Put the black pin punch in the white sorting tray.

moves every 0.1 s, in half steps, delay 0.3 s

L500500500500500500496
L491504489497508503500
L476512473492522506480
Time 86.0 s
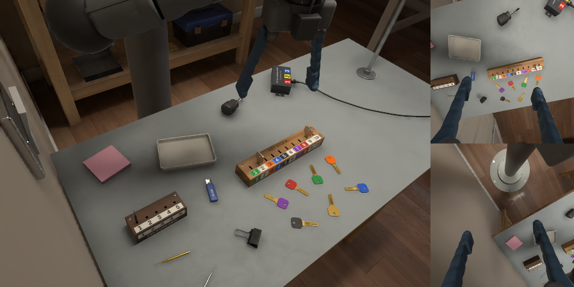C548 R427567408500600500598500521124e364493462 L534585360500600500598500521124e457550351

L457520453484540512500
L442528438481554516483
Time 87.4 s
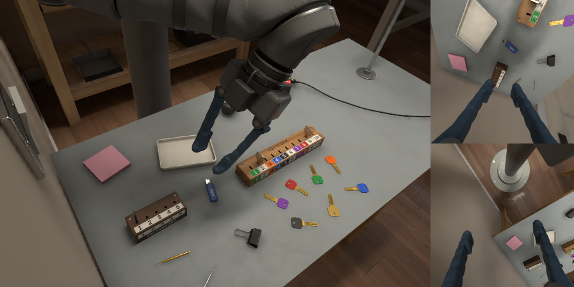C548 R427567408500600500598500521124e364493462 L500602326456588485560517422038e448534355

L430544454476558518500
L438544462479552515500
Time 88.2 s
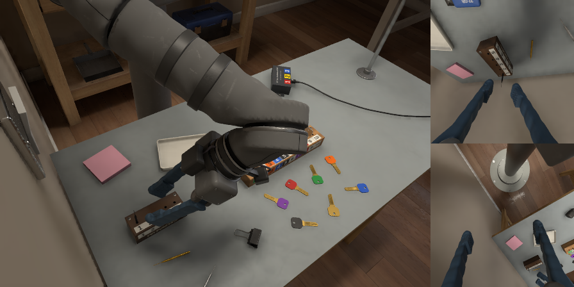C548 R427567408500600500598500521124e364493462 L479616313435576500501501400038e456534353

hold
hold
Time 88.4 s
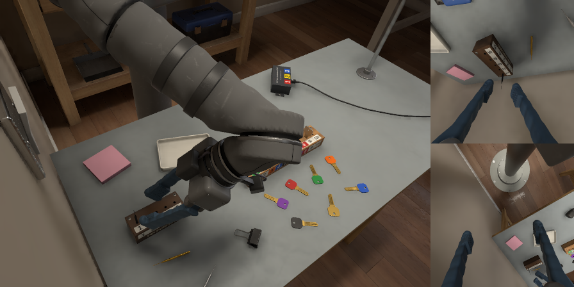C548 R427567408500600500598500521124e364493462 L478616313434575502498501400038e456534353

L485518500
L471534500
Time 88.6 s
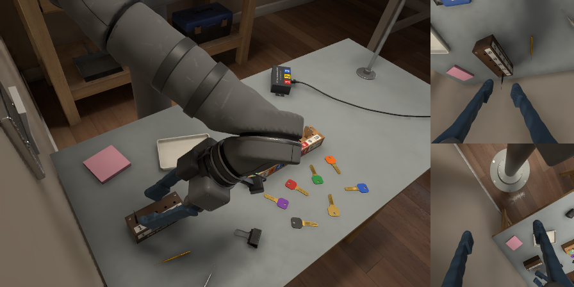C548 R427567408500600500598500521124e364493462 L478616313434576501499500400038e456535353

L458546501
L458546501
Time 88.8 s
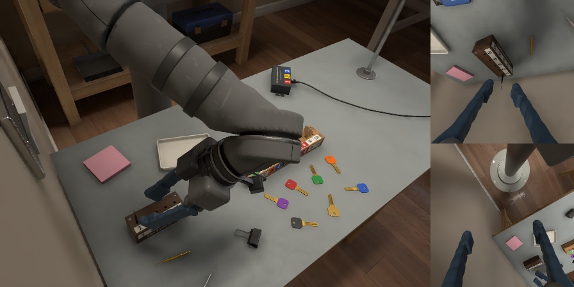C548 R427567408500600500598500521124e364493462 L478617313435576501499500400038e455535353

L468536502
L479526502
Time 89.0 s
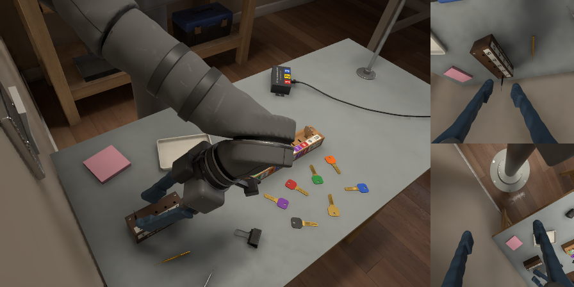C548 R427567408500600500598500521124e364493462 L475621313435576501499500400038e453538353

L487514501
hold
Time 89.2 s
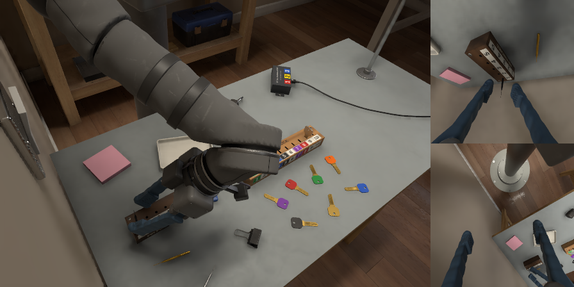C548 R427567408500600500598500521124e364493462 L472624313435576501499500400038e450541354

hold
L500500500500500500462
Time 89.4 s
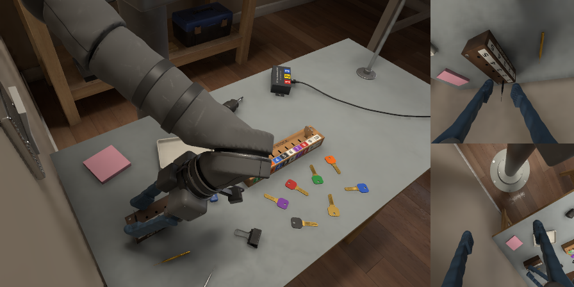C548 R427567408500600500598500521124e364493462 L470626314435576501499500400038e449543354

hold
hold
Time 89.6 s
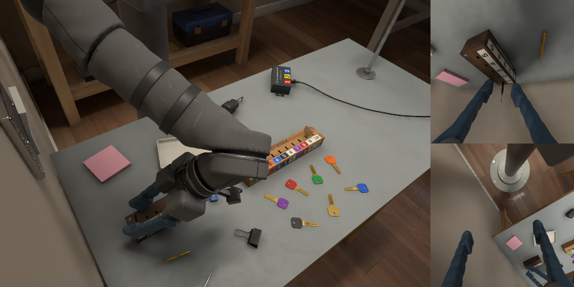C548 R427567408500600500598500521124e364493462 L470626313435576501499500400038e449543354

hold
hold
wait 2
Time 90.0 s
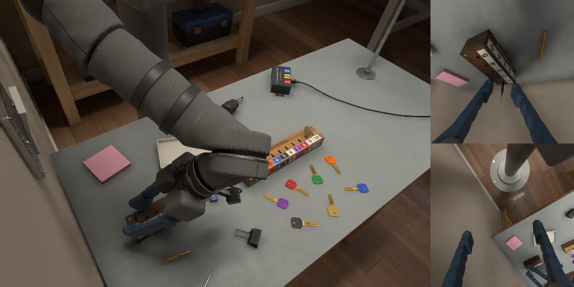C548 R427567408500600500598500521124e364493462 L470626313435576501499500400038e449543354

hold
hold
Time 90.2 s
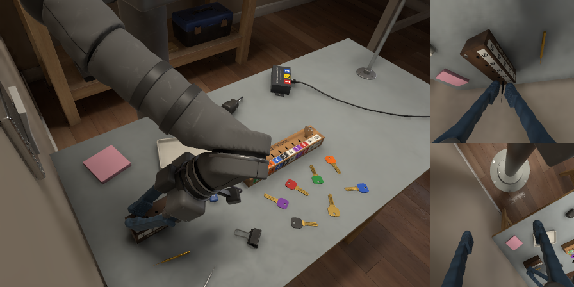C548 R427567408500600500598500521124e364493462 L470626313435576501499500400003e449543354

hold
L500490500
L500478500
L500464500
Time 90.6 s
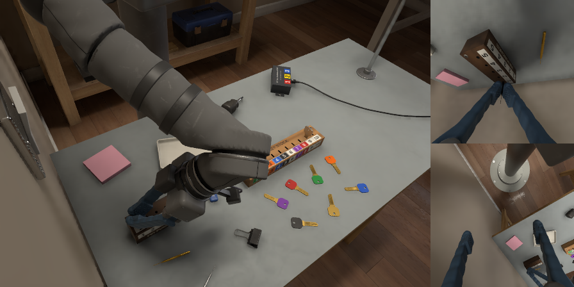C548 R427567408500600500598500521124e364493462 L470626313434576501499500400003e449543354

L500452500
L500444500
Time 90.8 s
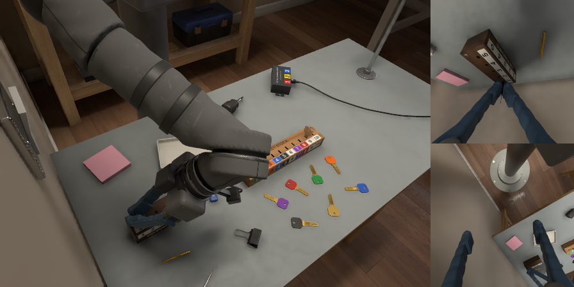C548 R427567408500600500598500521124e364493462 L470625313435576501499500400003e449542354

L500438500502498501500
L502448507512488503500
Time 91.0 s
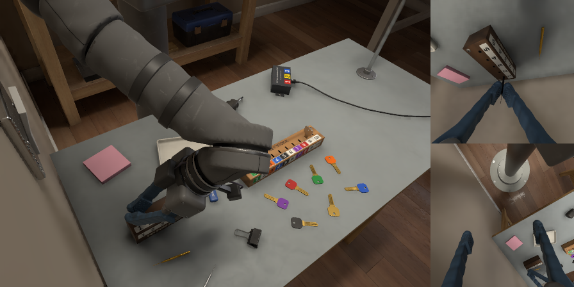C548 R427567408500600500598500521124e364493462 L470621313435576501499500400003e448539355

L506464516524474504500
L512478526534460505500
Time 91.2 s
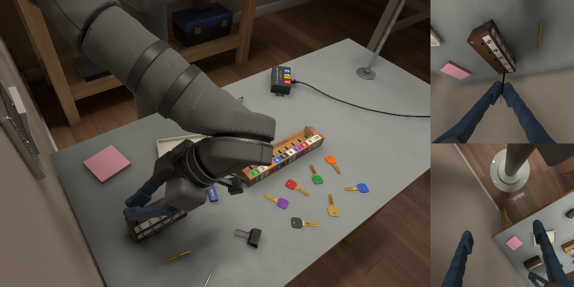C548 R427567408500600500598500521124e364493462 L470616313435576500499500400003e448535355

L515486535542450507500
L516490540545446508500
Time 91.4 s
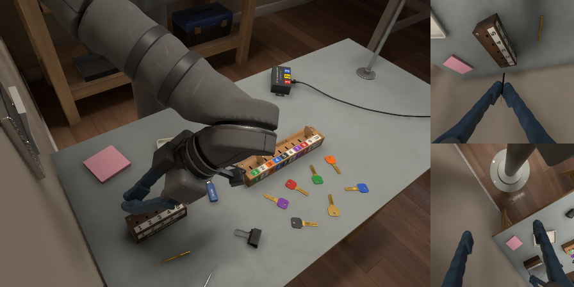C548 R427567408500600500598500521124e364493462 L471612314434575500505505400003e448532356

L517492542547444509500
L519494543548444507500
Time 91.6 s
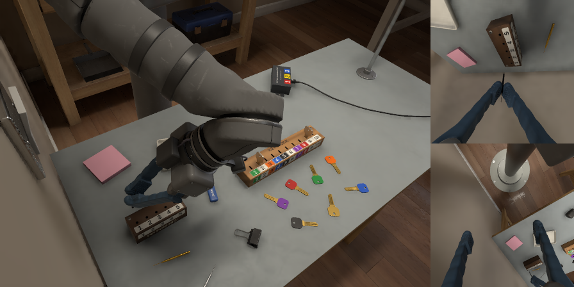C548 R427567408500600500598500521124e364493462 L472611317433574499519516403003e448532356

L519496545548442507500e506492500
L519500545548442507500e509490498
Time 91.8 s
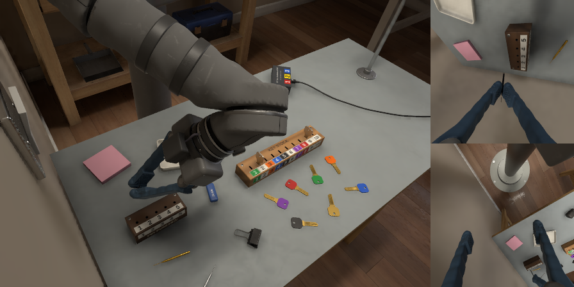C548 R427567408500600500598500521124e364493462 L473610321431573498534529410003e448532356

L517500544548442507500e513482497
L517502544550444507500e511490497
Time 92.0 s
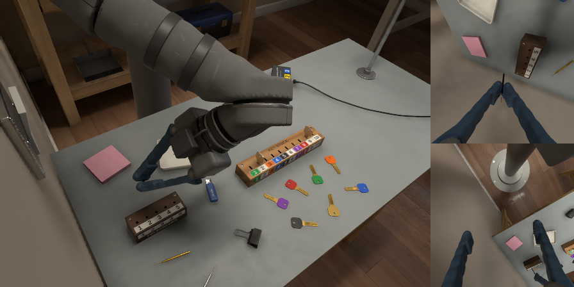C548 R427567408500600500598500521124e364493462 L474610323431572497544539419003e448532356

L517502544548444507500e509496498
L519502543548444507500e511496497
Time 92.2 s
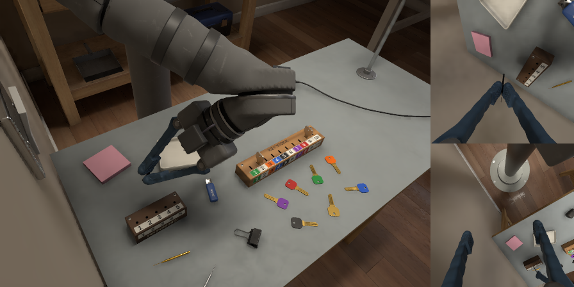C548 R427567408500600500598500521124e364493462 L476610328430571494558553438003e449530356

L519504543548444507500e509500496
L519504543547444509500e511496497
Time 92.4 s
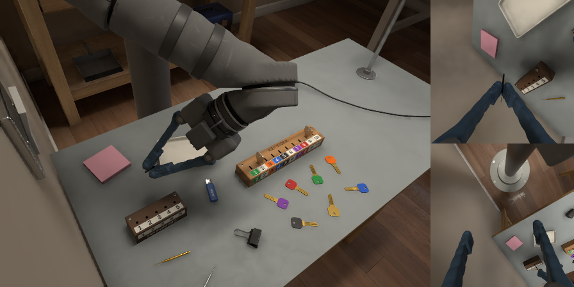C548 R427567408500600500598500521124e364493462 L477610331429570493564559452003e450530356

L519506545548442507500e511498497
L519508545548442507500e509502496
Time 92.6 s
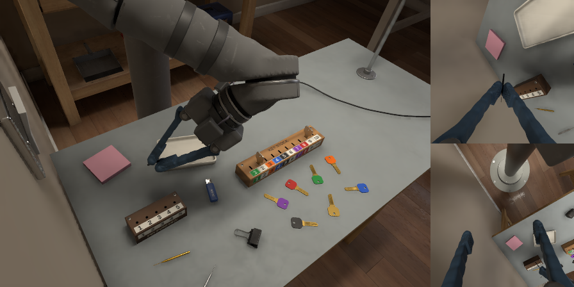C548 R427567408500600500598500521124e364493462 L479610335429570490570567477003e451530355

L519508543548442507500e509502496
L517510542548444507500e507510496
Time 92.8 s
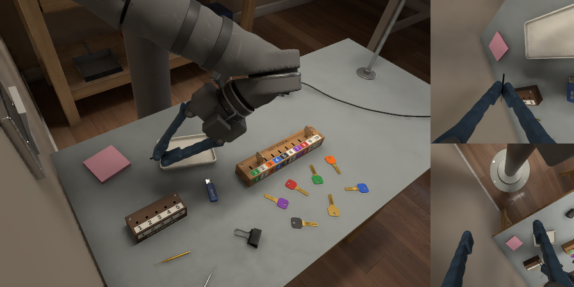C548 R427567408500600500598500521124e364493462 L481610339430570488571571498003e452529355

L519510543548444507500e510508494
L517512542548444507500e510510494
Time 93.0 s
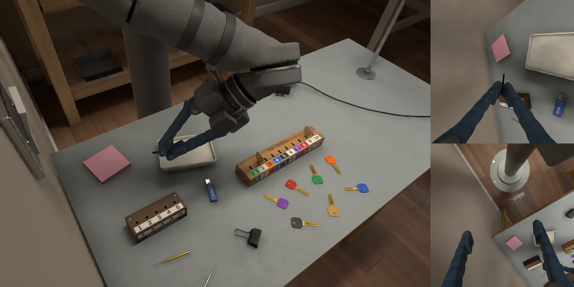C548 R427567408500600500598500521124e364493462 L482611342430571486569571515003e452529355

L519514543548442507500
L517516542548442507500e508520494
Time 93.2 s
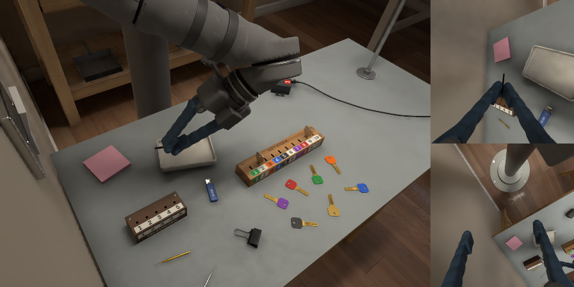C548 R427567408500600500598500521124e364493462 L484612346432571484561568541003e453530354

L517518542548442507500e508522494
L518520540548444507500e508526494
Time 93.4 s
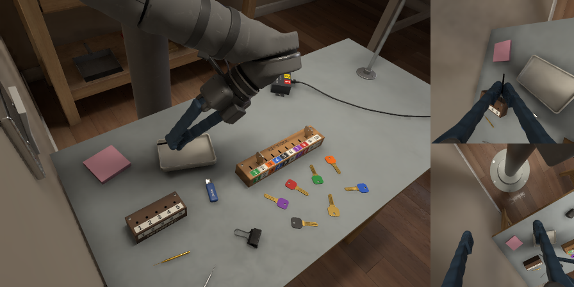C548 R427567408500600500598500521124e364493462 L486613350433572482551562559003e454531354

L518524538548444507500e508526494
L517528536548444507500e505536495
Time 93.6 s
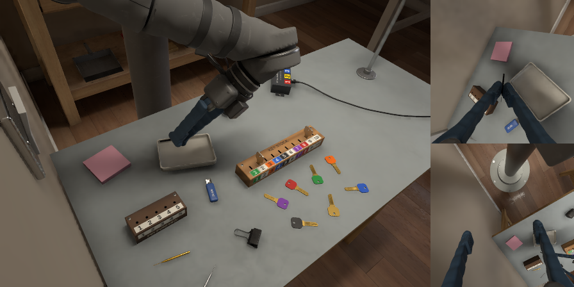C548 R427567408500600500598500521124e364493462 L487614353435573481538553575003e454533353

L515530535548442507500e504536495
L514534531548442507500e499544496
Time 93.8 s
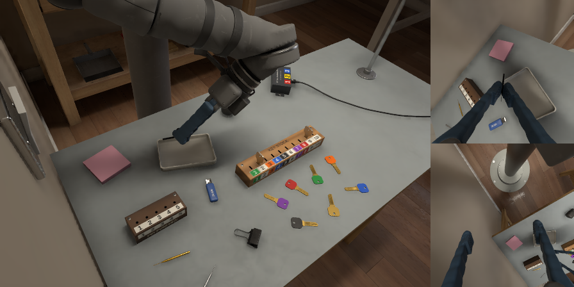C548 R427567408500600500598500521124e364493462 L489616357436575481524543587003e455536353

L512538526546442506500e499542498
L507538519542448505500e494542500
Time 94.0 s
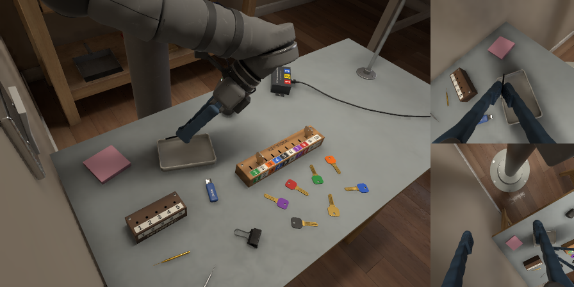C548 R427567408500600500598500521124e364493462 L490619359438576481508530595003e455539352

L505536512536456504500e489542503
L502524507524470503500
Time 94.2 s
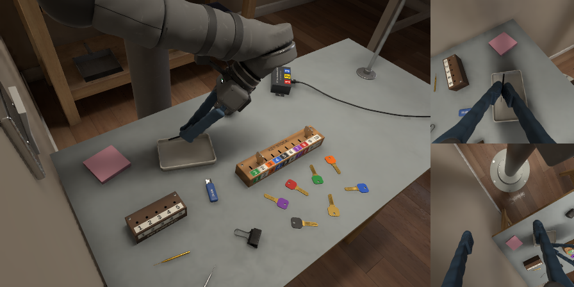C548 R427567408500600500598500521124e364493462 L491622362439577481491517598003e456542352

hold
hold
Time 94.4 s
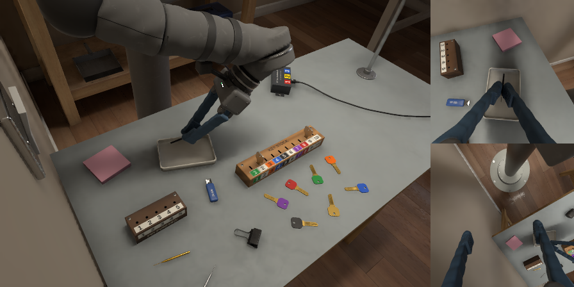C548 R427567408500600500598500521124e364493462 L492625363441579482477505597003e455546352

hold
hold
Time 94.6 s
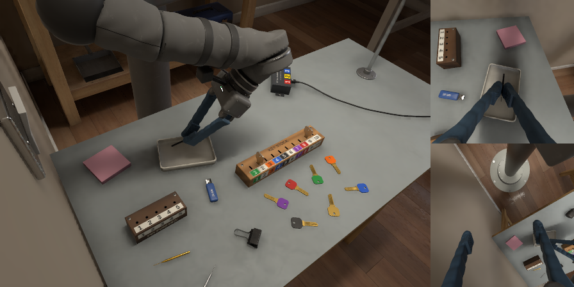C548 R427567408500600500598500521124e364493462 L492627363442579482471500596003e454548352

L501512498
L501524498
L500534500
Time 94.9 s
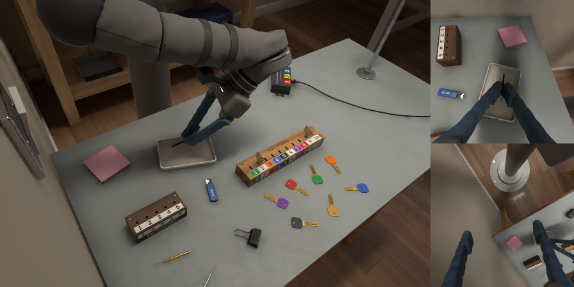C548 R427567408500600500598500521124e364493462 L492627363442579482470500595003e454548352

L502534501
L500528500
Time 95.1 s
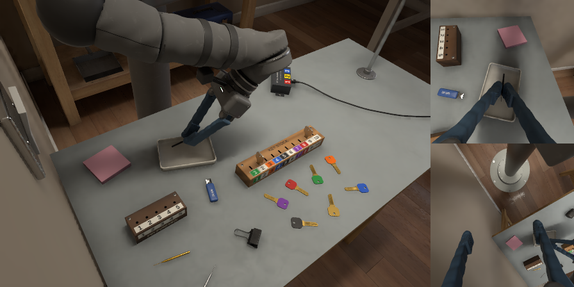C548 R427567408500600500598500521124e364493462 L492628363442579482470500596003e454549352

L500520500
hold
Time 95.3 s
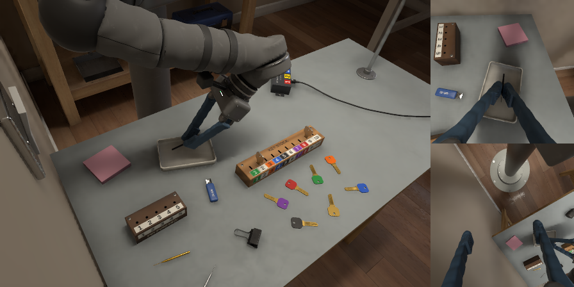C548 R427567408500600500598500521124e364493462 L492630363442579482471500596003e454551352

hold
hold
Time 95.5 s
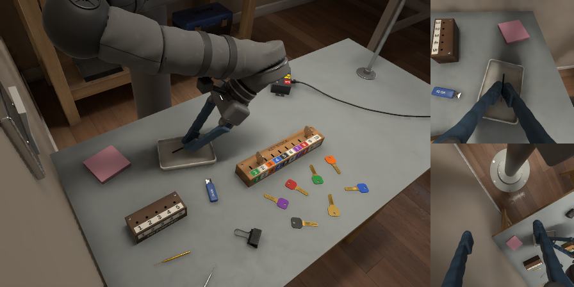C548 R427567408500600500598500521124e364493462 L492633363442579482470500596003e454554353

hold
L500500500500500500511
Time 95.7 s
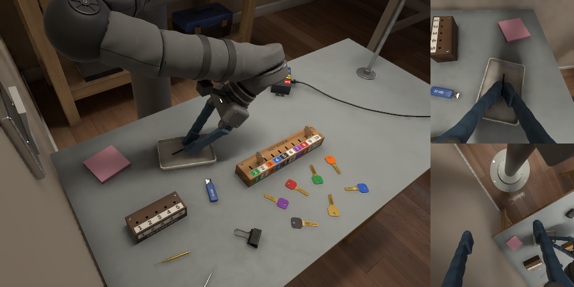C548 R427567408500600500598500521124e364493462 L492634363442579482470500595003e454555353

hold
hold
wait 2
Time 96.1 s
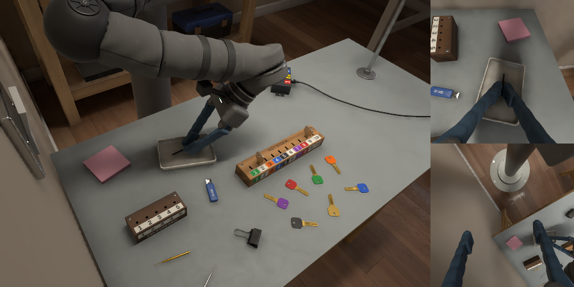C548 R427567408500600500598500521124e364493462 L492634363442579482470500595003e454555353

hold
L500494500
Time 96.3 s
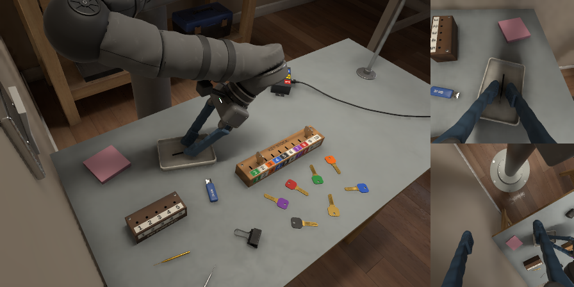C548 R427567408500600500598500521124e364493462 L492634363442579482470500595017e454555353

L500480500
L500458500500500500514
L500436500
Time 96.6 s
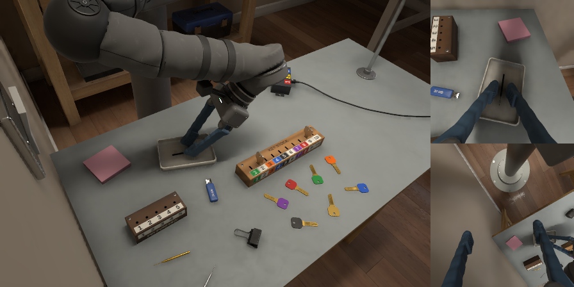C548 R427567408500600500598500521124e364493462 L492634363442579482470500595017e454555353

L500418500500500500540
L500406500500500500540
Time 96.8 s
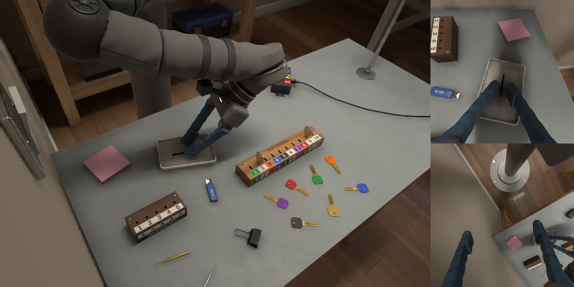C548 R427567408500600500598500521124e364493462 L492632363442579482470500595017e454552352

L500408500502500501540
L500422500501500502540
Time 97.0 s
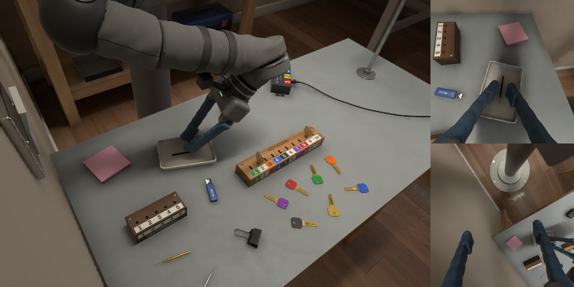C548 R427567408500600500598500521124e364493462 L492628363442579482470500595017e454550352

L500444500501500502531
L500470500
